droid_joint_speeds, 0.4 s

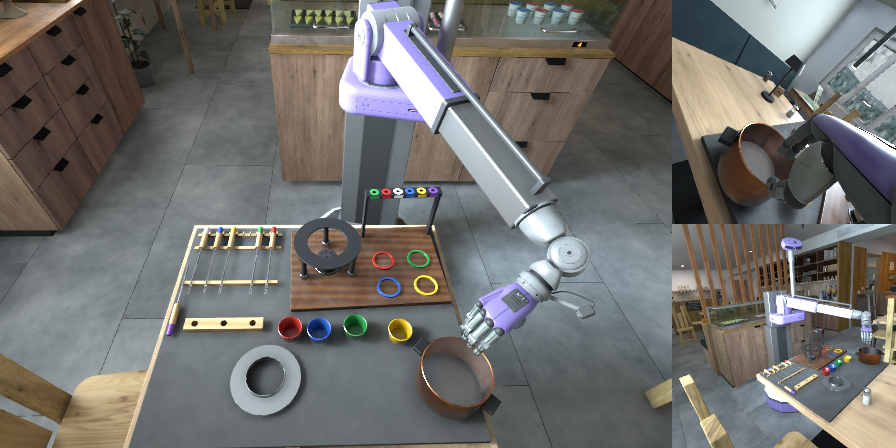R joints -34 78 274 -54 -77 93, 781 298 139, 16 -22 -96, 65 -71 27, 34, tips 15 23 122, 21 72 123, 4 72 123, -13 73 120, -27 74 108. Torso joints 697. Base. Camera 1182 55 841, -68 -11 -72, -19 98 3

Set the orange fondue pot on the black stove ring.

[-0.04, -0.02, 0.066, -0.03, -0.16, 0.22, 0.63, 0.000, 0.000, 0.000, 0.000, 0.000, 0.000, 0.000, 0.000, 0.000, 0.000, 0.000, 0.000, 0.000, 0.000, 0.000, 0.000, 0.000, 0.000, 0.000]
